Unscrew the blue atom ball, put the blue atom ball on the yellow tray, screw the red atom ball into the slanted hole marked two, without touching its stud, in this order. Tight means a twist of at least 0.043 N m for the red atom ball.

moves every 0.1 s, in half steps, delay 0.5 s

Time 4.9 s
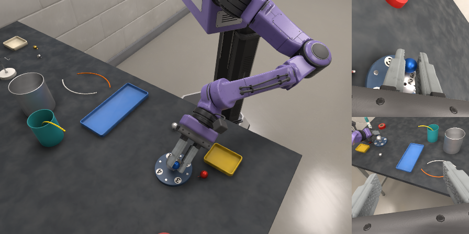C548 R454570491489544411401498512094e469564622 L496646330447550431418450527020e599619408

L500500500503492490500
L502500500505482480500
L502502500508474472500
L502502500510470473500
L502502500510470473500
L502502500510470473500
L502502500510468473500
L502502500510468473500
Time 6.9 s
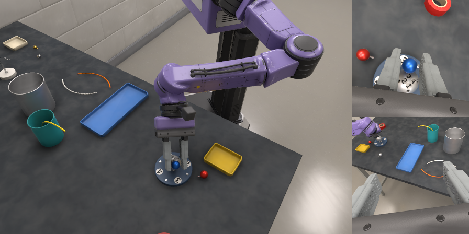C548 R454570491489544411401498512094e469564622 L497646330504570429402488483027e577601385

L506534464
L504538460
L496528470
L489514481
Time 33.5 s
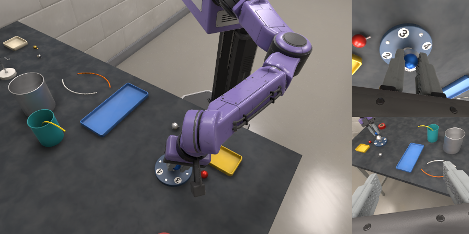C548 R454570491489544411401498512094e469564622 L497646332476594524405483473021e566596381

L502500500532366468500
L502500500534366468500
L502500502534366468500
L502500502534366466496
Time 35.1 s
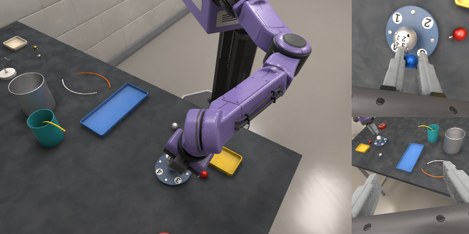C548 R454570491489544411401498512094e469564622 L497644331476594523580532450021e566597381

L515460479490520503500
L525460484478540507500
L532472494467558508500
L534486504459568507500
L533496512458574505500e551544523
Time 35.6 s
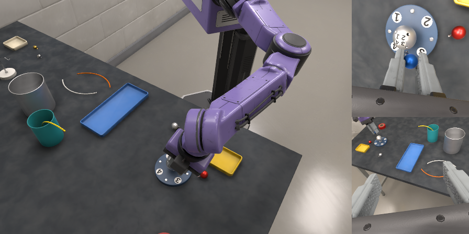C548 R454570491489544411401498512094e469564622 L497643330476594523580532450021e565596381

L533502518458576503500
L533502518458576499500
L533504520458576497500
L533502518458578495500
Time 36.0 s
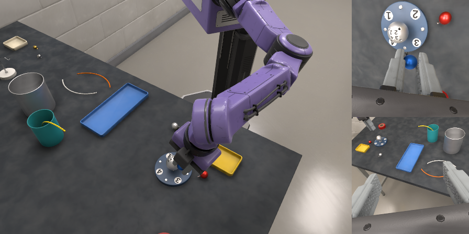C548 R454570491489544411401498512094e469564622 L502637328477597512558524422021e569600382

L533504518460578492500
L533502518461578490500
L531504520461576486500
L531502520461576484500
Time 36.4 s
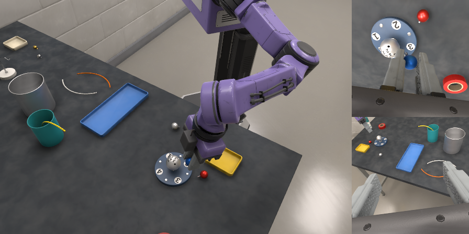C548 R454570491489544411401498512094e469564622 L507638331479598500525505403021e577606386

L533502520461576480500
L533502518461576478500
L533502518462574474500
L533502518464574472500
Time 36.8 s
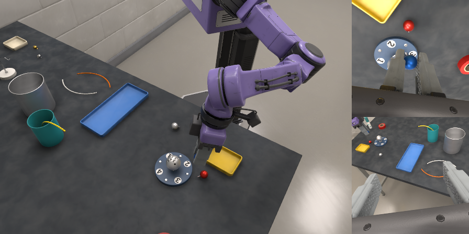C548 R454570491489544411401498512094e469564622 L512638333481597486481482403021e585610392

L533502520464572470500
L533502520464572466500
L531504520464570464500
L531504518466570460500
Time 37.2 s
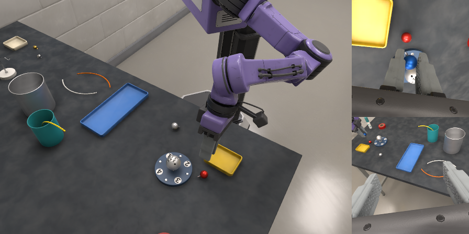C548 R454570491489544411401498512094e469564622 L518639337484595472441468426021e593611398

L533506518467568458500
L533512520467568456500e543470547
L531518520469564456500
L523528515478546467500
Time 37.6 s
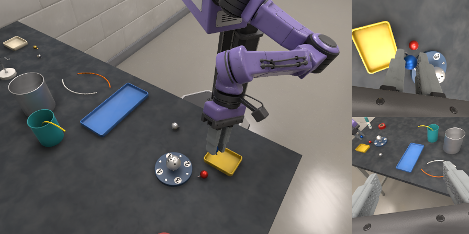C548 R454570491489544411401498512094e469564622 L524639340487590457409472469021e600610404

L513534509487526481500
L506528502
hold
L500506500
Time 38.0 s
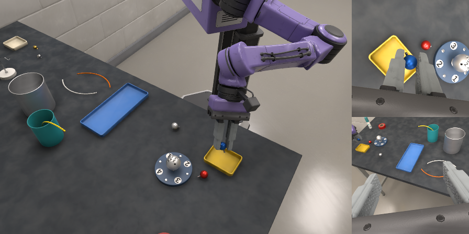C548 R454570491489544411401498512094e469564622 L528641343490584447401491504021e607606412

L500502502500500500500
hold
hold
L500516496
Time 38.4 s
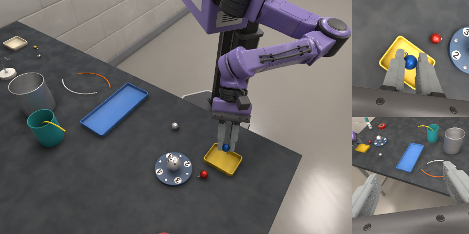C548 R454570491489544411401498512094e469564622 L530645344491582443401500516021e609605415

L499534492
L499550490
L499552492
L500544496
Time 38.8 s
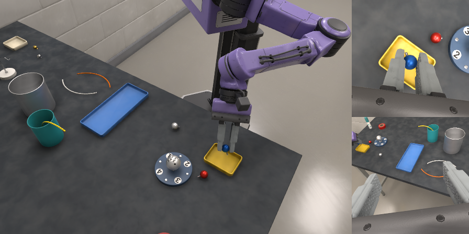C548 R454570492489544411401498512094e469564622 L530646344491582443401500516021e609605415

L500530498
L500516500
L500508500500500500513
hold
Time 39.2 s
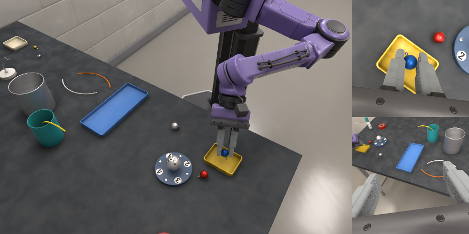C548 R454570491489544411401498512094e469564622 L530652342491582443401500516021e608607414

hold
hold
hold
hold
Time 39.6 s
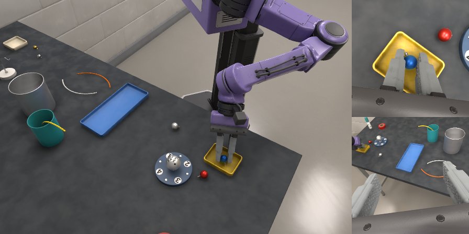C548 R454570492489544411401498512094e469564622 L530656342491582443401500516034e608608414

L500476504
L500452506500502500504
L498424506502510498500
L496414504506522496503
L490426495508538495500
L487446489510552495500
L483468483510562497500
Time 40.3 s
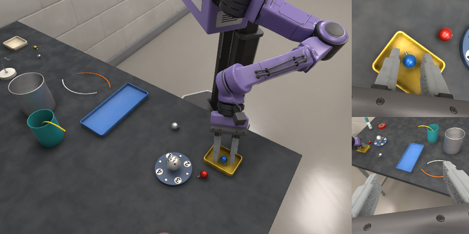C548 R454570491489544411401498512094e469564622 L530653343491582443401500516035e608607415

L483482481510568497500
L481492479506570498503
L481498479504570500500
L481500479502568504500
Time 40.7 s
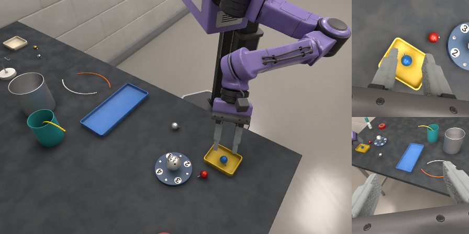C548 R454570492489544411401498512094e469564622 L528641342483584449406501533038e609604414

L481502481500568506500
L483504481498568508500
L483508481496568508500
L483516479493566512500
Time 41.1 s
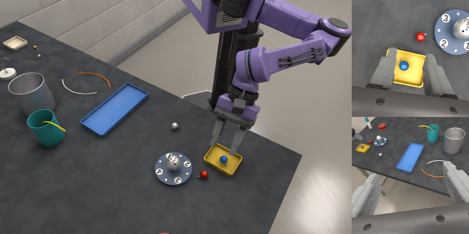C548 R454570492489544411401498512094e469564622 L526639340470587461422501562041e608604412

L485526481493562512500
L489536487493544510500
L494538494
L498530498
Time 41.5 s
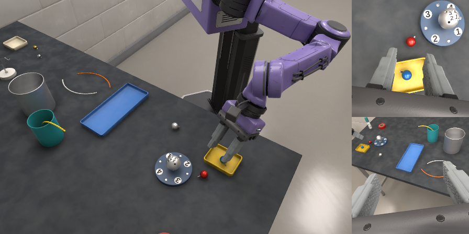C548 R454570492489544411401498512094e469564622 L523640336453585478455499589041e605605409

hold
hold
hold
hold
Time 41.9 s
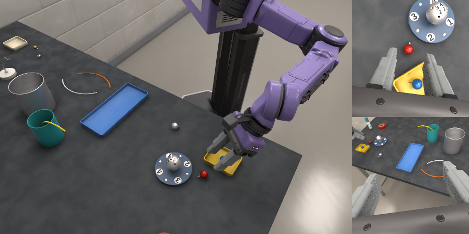C548 R454570491489544411401498512094e469564622 L521644334444582489480500598041e602606406

L492514500
L484526499500502500495
L474540496
L472542494500504500495
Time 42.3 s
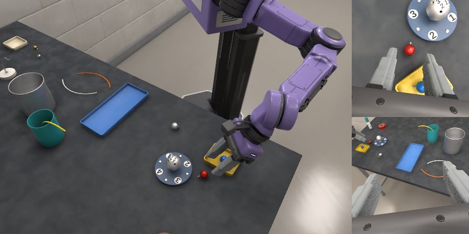C548 R454570491489544411401498512094e469564622 L521647333444582489482500598041e602607406

L472540494
L478532497
L484524499
L488518499
hold
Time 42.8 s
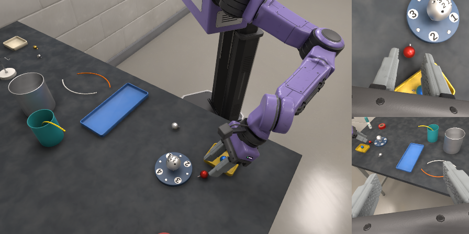C548 R454570491489544411401498512094e469564622 L517652333444582490483500599035e600608404

hold
hold
L500500500
L500500500500500500482
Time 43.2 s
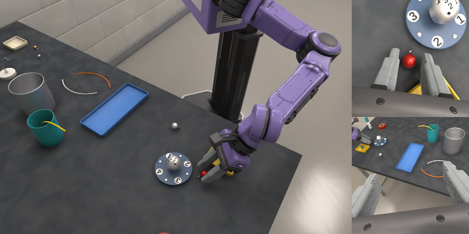C548 R454570491489544411401498512094e469564622 L514656332443582491484500599035e598609402

hold
hold
hold
hold
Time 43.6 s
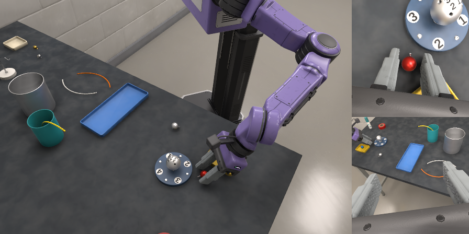C548 R454570492489544411401498512094e469564622 L514657332443582491484500599034e598610402

hold
L500480500
L500460500
L500444500
L500442500
L500458500
L500476500
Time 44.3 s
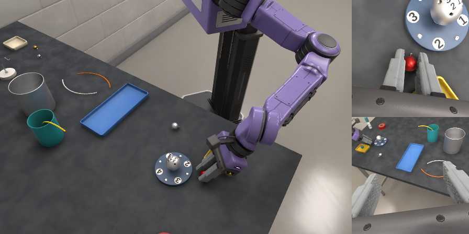C548 R454570491489544411401498512094e469564622 L514657332443582491484500599021e598609402

hold
hold
hold
L494494506514488501500
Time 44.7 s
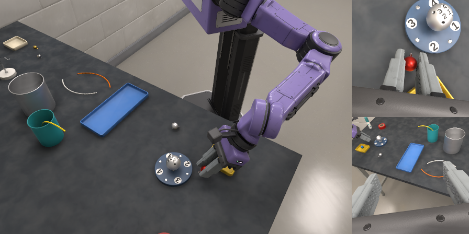C548 R454570492489544411401498512094e469564622 L514648332443582490484500599021e598607402

L489488511528478500500
L483482517544464501500e483484479
L479478521554456497500e481480477
L477474523558450496500e478480475
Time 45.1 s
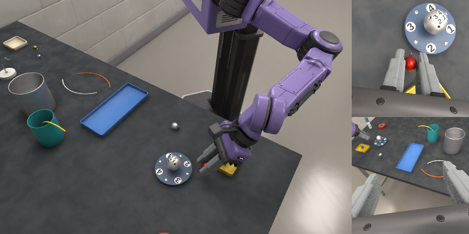C548 R454570491489544411401498512094e469564622 L514647332443582491484500599021e598607402

L474472524561448494500e476484474
L474472524561448492500e474484474
L474476524561448490500
L471488520555454489500
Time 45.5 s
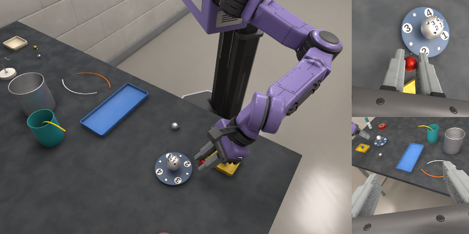C548 R454570491489544411401498512094e469564622 L511645335445583500465477591021e596605399

L469502514547460489500
L472514506531474492500
L478518501
L488514499
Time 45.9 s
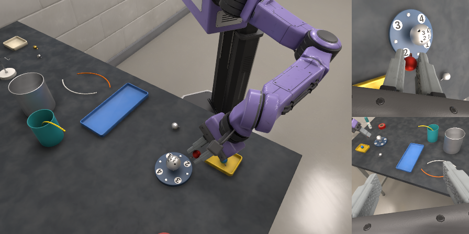C548 R454570492489544411401498512094e469564622 L507641338446584511443455568021e592603395

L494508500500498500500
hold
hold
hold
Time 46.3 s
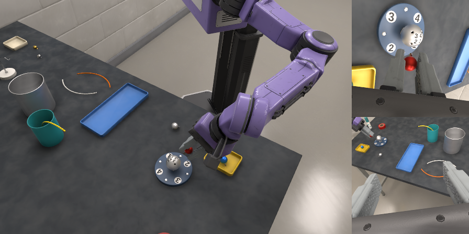C548 R454570491489544411401498512094e469564622 L503642340448583519430446546021e588601391

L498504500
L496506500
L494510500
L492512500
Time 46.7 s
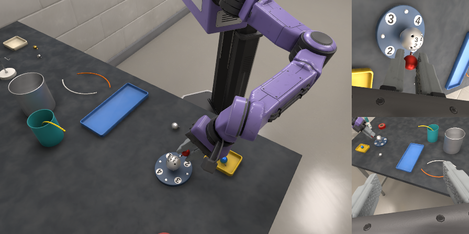C548 R454570491489544411401498512094e469564622 L502643340448583519429446545021e587602391

L492512500
L492510500
L494506500
L496504500
hold
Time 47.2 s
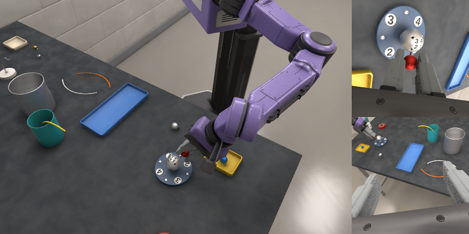C548 R454570491489544411401498512094e469564622 L501644340448583519429446545021e587602391

L498502500498504500500
L498502500484518495500
L498502498467534490500
L498502498455548485500
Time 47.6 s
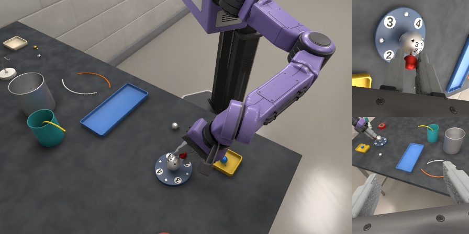C548 R454570492489544411401498512094e469564622 L500646340448583519429446545021e586602391

L498502498449554485500
L498502498449556485500
L498502498447556485500
L498502498447556487500
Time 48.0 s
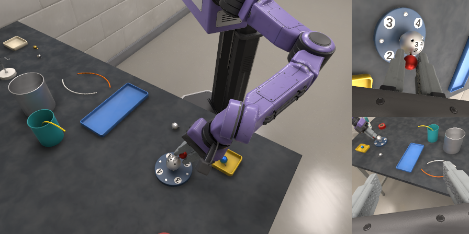C548 R454570492489544411401498512094e469564622 L500646340453587515433453558021e586601390

L498502498447556487500
L498502498449556485500
L498502498449556485500
L498502498449556485500
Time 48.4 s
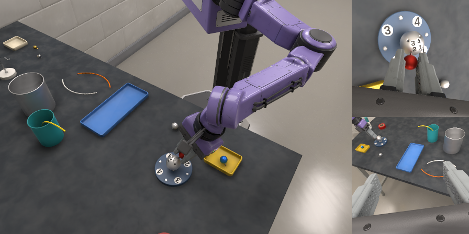C548 R454570492489544411401498512094e469564622 L500646340463593504449476583021e586599390

L498502498447556485500
L498502498447556485500e523486515
L498502498447556485500
L498502498449556485500
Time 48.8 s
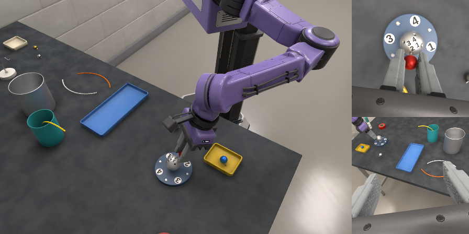C548 R454570492489544411401498512094e469564622 L500646339470594486477507597021e588598391

L498502498451552485500
L502498500467538488500
L504494500
L506494500
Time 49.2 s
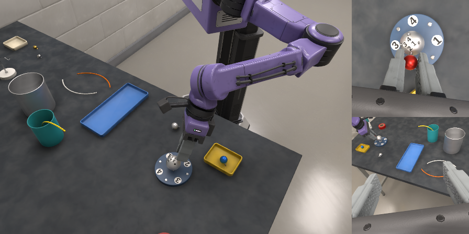C548 R454570492489544411401498512094e469564622 L500646339470590468508536593021e592596394

hold
hold
L504494500498500500500
hold
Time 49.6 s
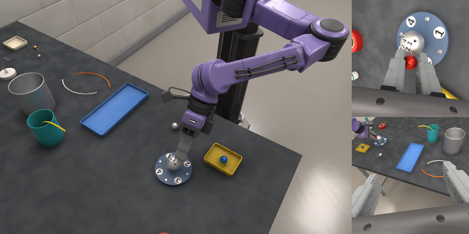C548 R454570491489544411401498512094e469564622 L500646339467583456532554578021e595596397

hold
hold
L502498500
L500500500500498500511
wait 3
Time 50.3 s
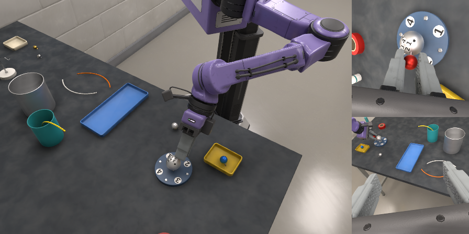C548 R454570491489544411401498512094e469564622 L500646339467583456534554577021e596596397

L498500500502498502506
L498500500513490509500
L500500500529478518500
L500500500548462529500
L500500500562450540500
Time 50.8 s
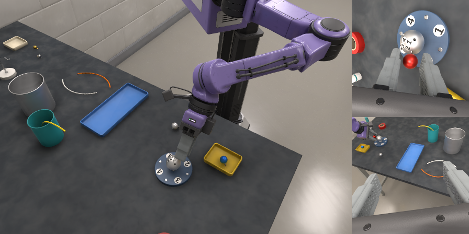C548 R454570491489544411401498511094e469564622 L501646339467583456533554577032e596596397

L498498500569438548500
L498498502573430555500
L498496502572424559500
L498498500570420560500
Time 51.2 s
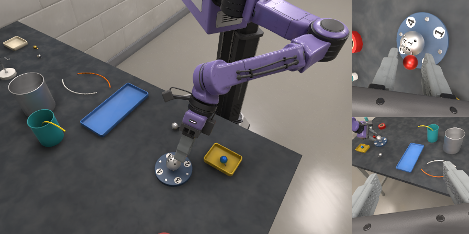C548 R454570492489544411401498512094e469564622 L500646339465586463521546586038e595597397

L500498498565416558500
L500498496561412556500
L500498496557404552500
L500498498557398550500
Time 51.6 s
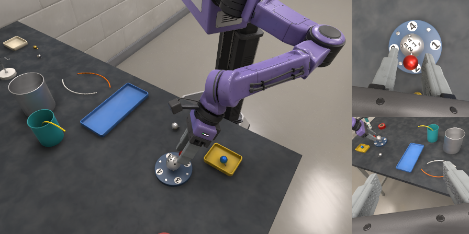C548 R454570492489544411401498512094e469564622 L500646339452585480484514598038e596604398

L502500498553396545500
L502500498548398539500
L502500498544398533500
L502498498544396527500e496514506
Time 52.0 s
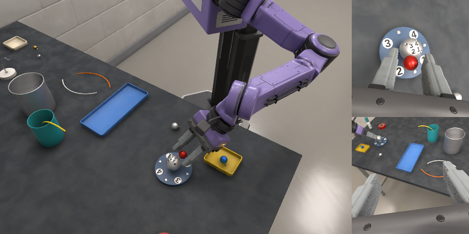C548 R454570491489544411401498512094e469564622 L500645339433572480439464571038e599614405

L504500498543398521500
L504500498539402512500
L506502498540406506500
L506500500540406500500
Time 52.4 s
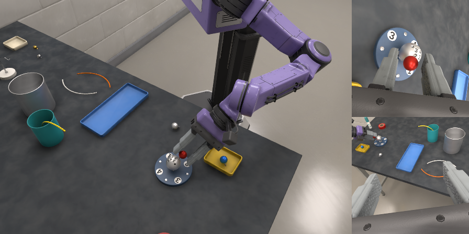C548 R454570491489544411401498512094e469564622 L500645338434565463426437522038e600623413

L506500500540408495500
L506500502539410490500
L504500502539416484500
L504500504539422480500
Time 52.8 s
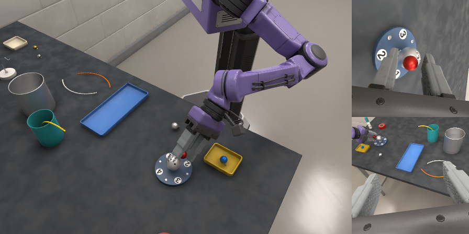C548 R454570492489544411401498512094e469564622 L501646338452569446436430467038e597623409

L504500504540430476500
L504500506538438472500
L504498506534444466500
L504496504529450460500
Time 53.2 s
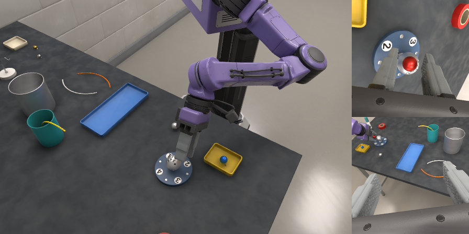C548 R454570492489544411401498512094e469564622 L502646338486584447467446423038e588614395

L502494504519460451500
L502494502512470443494
L502494502506478436500
L504494502504482434496
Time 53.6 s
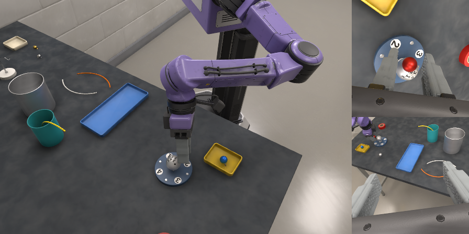C548 R454570491489544411401498512094e469564622 L503646339515593467493467406038e574601384

L502494502502486440500
L500494502501490452500
L500496500500494470500
hold
